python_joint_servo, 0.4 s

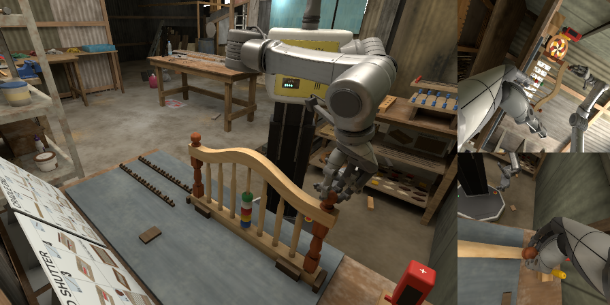R joints 95 17 -78 54 113 -82 -70, 706 50 1057, 19 -29 -94, -53 77 -35, 26, tips 15 29 134, 26 71 135, 6 70 135, -11 45 61. L joints -40 10 -5 101 143 -62 18, 260 139 834, 32 -56 77, -84 22 50, 104, tips 9 10 133, 25 -112 135, 6 -113 135, -11 -113 131. Torso joints 770. Base. Camera 1168 -89 1395, -85 -17 -49, -20 98 2
right.servo_j([1.662, 0.293, -1.364, 0.951, 1.969, -1.440, -1.217])
right.gripper.move(0.026)
right.move_thumb(0.015, 0.029, 0.134)
right.move_index(0.026, 0.071, 0.135)
right.move_middle(0.006, 0.070, 0.135)
right.move_ring(-0.011, 0.045, 0.061)
left.servo_j([-0.691, 0.172, -0.094, 1.761, 2.491, -1.076, 0.307])
left.gripper.move(0.104)
left.move_thumb(0.009, 0.010, 0.133)
left.move_index(0.025, -0.112, 0.135)
left.move_middle(0.006, -0.113, 0.135)
left.move_ring(-0.011, -0.113, 0.131)
torso.move(0.770)
base.move(0.000, 0.000, 0.000)

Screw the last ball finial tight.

right.servo_j([1.714, 0.418, -1.541, 1.196, 1.893, -1.110, -0.240])
right.gripper.move(0.011)
right.move_thumb(0.016, 0.042, 0.131)
right.move_index(0.025, 0.065, 0.134)
right.move_middle(0.006, 0.066, 0.133)
right.move_ring(-0.011, 0.046, 0.060)
left.servo_j([-0.691, 0.172, -0.093, 1.760, 2.492, -1.077, 0.306])
